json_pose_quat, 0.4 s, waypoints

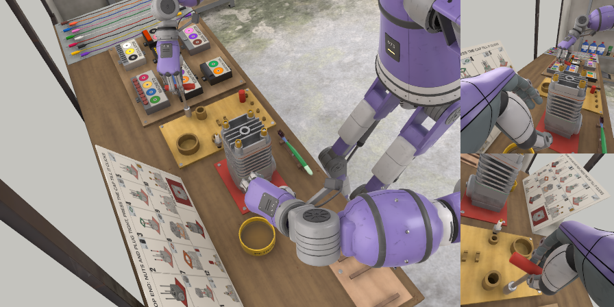R 532 -302 134, 1 3 -100, 50 87 3, 12, tips 15 33 124, 24 59 125, 6 60 125, -11 43 56. L 488 178 213, -40 -48 -78, -64 76 -13, 49, tips 15 -15 124, 24 -78 126, 6 -79 125, -10 -41 66. Base. Camera 678 537 891, -18 -57 -80, -89 43 -11
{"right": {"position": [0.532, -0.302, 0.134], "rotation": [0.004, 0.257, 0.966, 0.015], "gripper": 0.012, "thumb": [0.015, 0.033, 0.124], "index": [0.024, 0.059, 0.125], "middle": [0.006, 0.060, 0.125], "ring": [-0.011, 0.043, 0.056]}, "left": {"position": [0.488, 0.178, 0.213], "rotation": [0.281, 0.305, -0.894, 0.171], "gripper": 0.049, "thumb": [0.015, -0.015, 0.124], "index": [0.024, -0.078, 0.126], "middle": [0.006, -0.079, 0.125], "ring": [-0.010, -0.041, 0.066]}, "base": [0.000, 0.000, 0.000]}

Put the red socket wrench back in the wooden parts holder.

{"right": {"position": [0.533, -0.300, 0.133], "rotation": [0.008, 0.256, 0.966, 0.015], "gripper": 0.000, "thumb": [0.016, 0.047, 0.120], "index": [0.022, 0.052, 0.123], "middle": [0.006, 0.053, 0.122]}, "left": {"thumb": [0.015, -0.014, 0.124], "middle": [0.006, -0.079, 0.126], "ring": [-0.010, -0.041, 0.065]}}
